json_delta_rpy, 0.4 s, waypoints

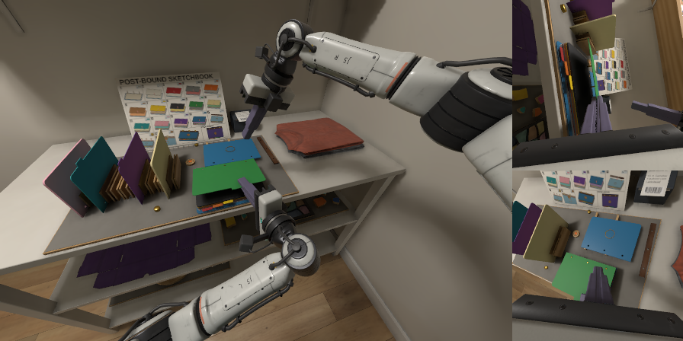R 625 -11 177, 20 40 -89, 37 -87 -31, 0. L 516 8 75, 90 42 -14, 14 3 99, 1. Base. Camera 154 -6 438, 75 -5 -66, -7 -100 0

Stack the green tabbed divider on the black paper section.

{"left": {"position": {"x": -1.6, "y": -0.2, "z": -2.8}}, "base": {"forward": -0.3, "left": 0.1, "turn_left": 0.0}}
